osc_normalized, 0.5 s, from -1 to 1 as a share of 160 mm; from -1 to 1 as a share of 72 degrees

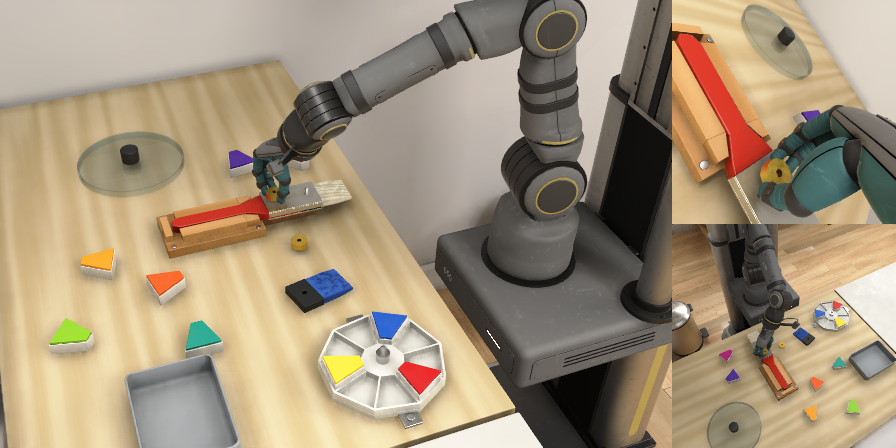R 434 -150 48, 0 1 -100, 34 -94 -1, 18, tips 12 24 104, 18 55 105, 3 55 104. Base. Camera 716 878 843, -27 -73 -63, -94 35 0

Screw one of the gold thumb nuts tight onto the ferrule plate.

[0.010, -0.007, -0.004, 0.000, -0.002, -0.746, 0.92, 0.000, 0.000, 0.000, 0.000, 0.000, 0.000, 0.000, 0.000, 0.000, 0.000, 0.000, 0.000]
